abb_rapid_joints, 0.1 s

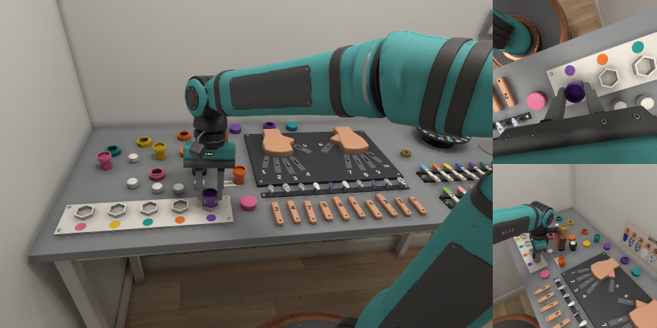R joints -48 -11 124 10 79 39, 307 336 46, -26 -3 -96, -12 99 0, 34. Camera -226 234 527, 81 3 -59, 8 -100 5
MoveAbsJ [-48.4,-10.9,123.5,10.3,78.9,38.7], vmax, fine, tool0;
g_MoveTo 33.7;

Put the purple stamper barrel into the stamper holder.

MoveAbsJ [-48.5,-10.9,123.2,10.2,79.3,38.6], vmax, fine, tool0;
g_MoveTo 24.1;
